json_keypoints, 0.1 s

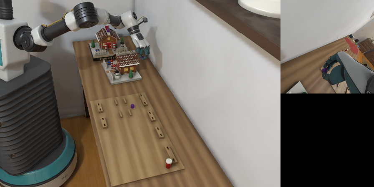R 451 -589 196, -1 0 -100, -29 -96 0, 12, tips 15 33 124, 24 61 125, 6 59 125, -10 43 56, -22 41 51. Base. Camera -706 -1280 955, 68 41 -60, 54 -84 3
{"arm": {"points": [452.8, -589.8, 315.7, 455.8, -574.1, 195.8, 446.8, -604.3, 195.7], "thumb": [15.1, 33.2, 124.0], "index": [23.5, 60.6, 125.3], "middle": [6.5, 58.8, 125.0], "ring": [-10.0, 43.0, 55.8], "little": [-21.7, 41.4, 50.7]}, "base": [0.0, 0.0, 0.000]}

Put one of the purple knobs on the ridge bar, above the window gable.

{"arm": {"points": [452.5, -590.5, 315.4, 454.1, -580.2, 195.4, 448.4, -599.3, 195.4], "thumb": [16.0, 44.4, 120.8], "index": [22.5, 55.3, 123.6], "middle": [6.2, 52.8, 122.1], "ring": [-10.1, 43.3, 55.6], "little": [-21.0, 40.6, 51.4]}, "base": [3.8, 34.5, 0.092]}
